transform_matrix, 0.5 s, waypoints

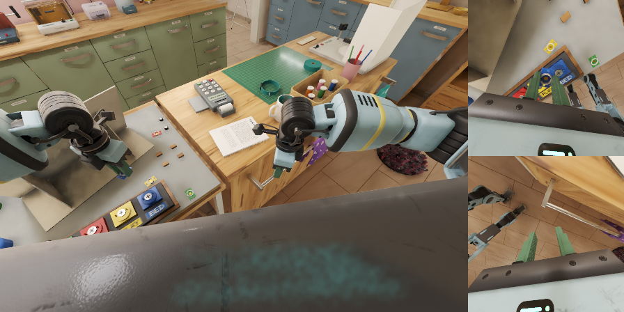R 376 -195 122, 0 0 -100, 91 -42 0, 38. L 417 263 161, 1 -1 -100, -39 -92 0, 23. Base. Head -9 54. Camera 105 -11 599, 58 -9 -81, -16 -99 0
right matrix: 0.417 0.909 -0.003 0.376 0.909 -0.417 0.004 -0.195 0.003 -0.004 -1.000 0.122; gripper: 0.038
left matrix: 0.922 -0.387 0.009 0.417 -0.387 -0.922 -0.007 0.263 0.011 0.003 -1.000 0.161; gripper: 0.023
base: 0.000 0.000 0.000
head: -0.157 0.944

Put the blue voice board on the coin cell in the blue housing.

right matrix: 0.417 0.909 -0.002 0.376 0.909 -0.417 0.004 -0.195 0.003 -0.004 -1.000 0.122
left matrix: 0.690 -0.724 0.006 0.390 -0.724 -0.690 -0.009 0.240 0.010 0.002 -1.000 0.117; gripper: 0.013
